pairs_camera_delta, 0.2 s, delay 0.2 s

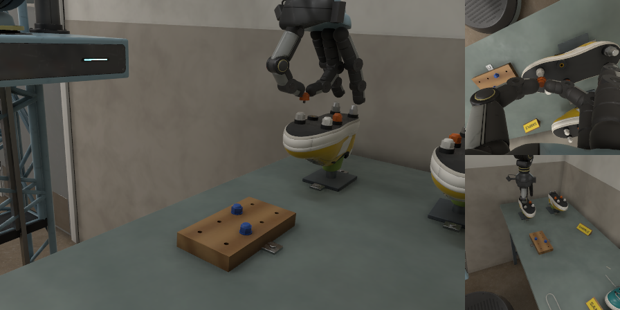R 129 -108 694, -6 95 30, 88 -9 47, 7, tips 0 -18 158, 30 107 171, 0 13 160, -30 101 173. Camera 1083, 6 -95 -30

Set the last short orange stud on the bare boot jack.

position x=+26 y=-6 z=+34 rotation rx=-1.4 ry=+29.2 rz=+8.9 grip=-7 thumb thumb_x=+0 thumb_y=+2 thumb_z=-2 index index_x=+0 index_y=+4 index_z=-3 middle middle_x=+0 middle_y=-5 middle_z=-2 ring ring_x=+0 ring_y=+0 ring_z=+0
